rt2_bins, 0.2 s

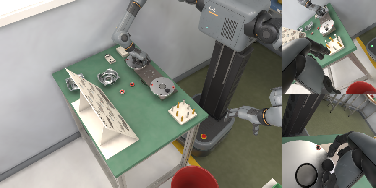R 399 -312 62, 2 2 -100, -51 86 1, 20, tips 17 21 108, 26 71 109, 6 44 71, -13 40 63. L 449 380 242, 0 0 -100, 0 100 0, 96, tips 17 13 122, 29 -106 123, 6 -107 125, -18 -107 121. Base. Camera 1109 502 1124, -41 -47 -78, -74 68 -3

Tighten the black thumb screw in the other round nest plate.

0 127 128 128 127 129 213 205 128 128 128 128 128 128 128 128 129 128 128 128 128 128 128 128 128 128 0 128 128 128 128 128 128 128 128 128 128 128 128 128 128 128
